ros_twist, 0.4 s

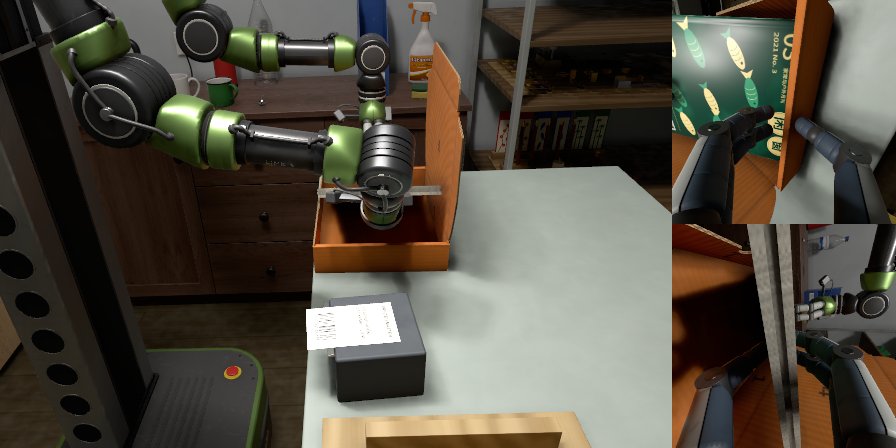R 536 -70 113, -1 95 -30, 0 30 95, 16, tips 0 -22 145, 12 12 145, -12 12 145. L 542 140 60, -1 -64 -77, 1 77 -64, 23, tips 0 21 146, 12 -19 147, -12 -19 147. Base. Camera 488 -889 526, -3 86 -51, 100 1 -4

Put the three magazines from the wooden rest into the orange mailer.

right_twist: {linear: {x: 0.002, y: 0.016, z: -0.005}, angular: {x: -0.75, y: -0.02, z: 0.00}}
right_gripper: {position: 0.035}
right_thumb: {thumb_x: 0.000, thumb_y: -0.029, thumb_z: 0.003}
right_index: {index_x: 0.000, index_y: 0.030, index_z: 0.003}
right_middle: {middle_x: 0.000, middle_y: 0.030, middle_z: 0.003}
left_twist: {linear: {x: -0.001, y: -0.015, z: -0.023}, angular: {x: 0.68, y: -0.01, z: 0.00}}
left_gripper: {position: 0.027}
left_thumb: {thumb_x: 0.000, thumb_y: 0.003, thumb_z: 0.000}
left_index: {index_x: 0.000, index_y: -0.003, index_z: 0.000}
left_middle: {middle_x: 0.000, middle_y: -0.003, middle_z: 0.000}
cmd_vel: {linear: {x: 0.000, y: 0.000}, angular: {z: 0.000}}
